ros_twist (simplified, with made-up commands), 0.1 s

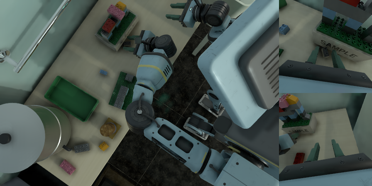R 549 -187 81, 80 15 -58, 18 -98 0, 41. L 636 21 25, 77 20 -61, 25 -97 0, 42. Base. Camera 409 249 1014, 6 -7 -100, -83 -56 -1

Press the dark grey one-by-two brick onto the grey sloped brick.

right_twist: {linear: {x: 0.000, y: 0.000, z: 0.000}, angular: {x: 0.00, y: 0.00, z: 0.00}}
right_gripper: {position: 0.041}
left_twist: {linear: {x: -0.005, y: -0.003, z: -0.001}, angular: {x: 0.00, y: 0.00, z: 0.00}}
left_gripper: {position: 0.002}
cmd_vel: {linear: {x: 0.000, y: 0.000}, angular: {z: 0.00}}
